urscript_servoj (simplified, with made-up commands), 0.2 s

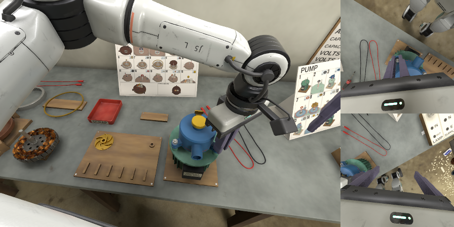R joints 107 62 -81 114 -72 108 -94, 380 -280 308, 0 0 -100, -50 -86 0, 128. L joints 107 2 -104 91 -73 77 -49, 395 -60 181, 0 0 -100, -72 70 -1, 12. Torso joints 373. Base. Head 15 48. Camera 146 21 561, 65 17 -74, 26 -97 0
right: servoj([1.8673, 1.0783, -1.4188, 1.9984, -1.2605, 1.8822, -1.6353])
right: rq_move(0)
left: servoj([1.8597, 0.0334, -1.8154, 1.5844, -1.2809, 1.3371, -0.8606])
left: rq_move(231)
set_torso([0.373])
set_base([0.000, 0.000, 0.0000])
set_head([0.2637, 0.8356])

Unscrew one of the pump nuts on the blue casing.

right: servoj([1.8670, 1.0789, -1.4189, 1.9980, -1.2607, 1.8821, -1.6364])
left: servoj([1.8737, 0.0206, -1.8325, 1.5694, -1.2628, 1.3242, -0.6160])
left: rq_move(255)
set_base([0.000, 0.000, -0.0002])
set_head([0.2662, 0.8347])
